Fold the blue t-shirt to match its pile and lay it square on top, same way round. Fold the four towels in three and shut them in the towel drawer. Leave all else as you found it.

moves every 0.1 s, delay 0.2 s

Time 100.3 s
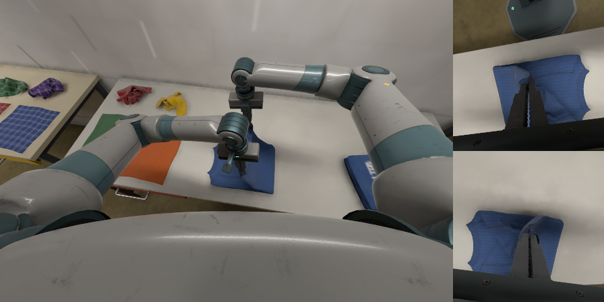C562 R526651363518598496597482485003e595575336 L518651307518598497403518515005e427608322 E500562

hold
hold
hold
hold
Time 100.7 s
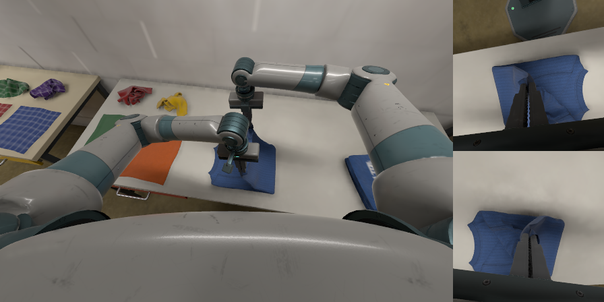C562 R525651363517598496597482485003e592575336 L517651307517598497403517515005e425608322 E500562

hold
hold
hold
hold
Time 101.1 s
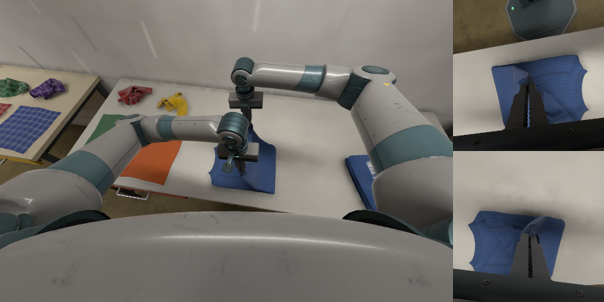C562 R526651363518598496597482485003e593575336 L517651307517598497403518515005e426608322 E500562

hold
hold
R498500499 L498500499
R497501499 L497501499
R495504499500500499500 L495504499500500499500
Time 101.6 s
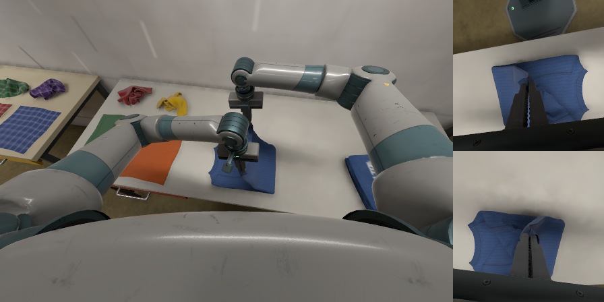C562 R526651363518598496597482485003e593575336 L517651307517598497403518515005e426608322 E500562

R493506499500500498500 L493506499500500498500
R490509499 L491510499
R487512499500499497500 L488512499500500497500
R485515500500499497500 L485516499500499497500
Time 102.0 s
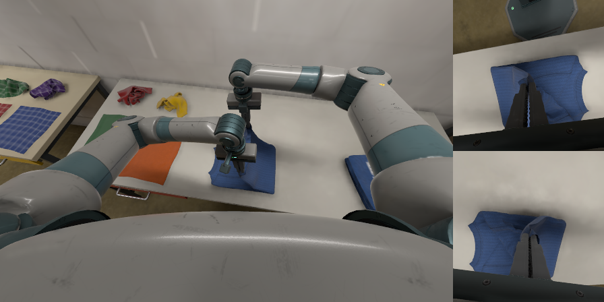C562 R524653363519598496597481485003e591576337 L515653307519598497403519515005e423609321 E500562

R483518500500499496500 L483519499499499496500
R482521501501500496500 L482522500499499496500
R480524501501500495500 L481524500500500495500
R480525500500499495500 L480526500500500495500
